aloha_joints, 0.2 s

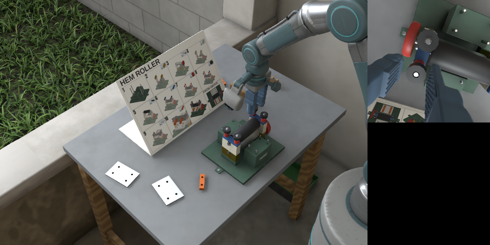R joints 0 27 111 0 41 -8, 532 1 158, 0 0 -100, -15 99 0, 35. Torso joints 193. Base. Camera -177 817 1189, 56 -42 -72, -62 -78 -3
[-0.004, 0.472, 1.945, -0.005, 0.717, -0.147, 0.39, 0.193, 0.000, 0.000, 0.000]

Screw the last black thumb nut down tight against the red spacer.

[0.004, 0.447, 1.965, -0.002, 0.722, -0.693, 0.39, 0.193, 0.000, 0.000, 0.000]
